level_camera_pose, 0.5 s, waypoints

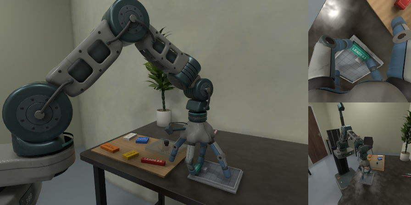R 139 319 572, 1 100 0, 56 -1 83, 52, tips 0 -35 157, 97 0 156, 0 36 157, -98 0 155. Camera 355, 0 17 99, 100 2 0
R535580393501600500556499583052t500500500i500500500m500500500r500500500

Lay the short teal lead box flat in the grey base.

R534582393501600500556499583037t500506499i501500500m500490497
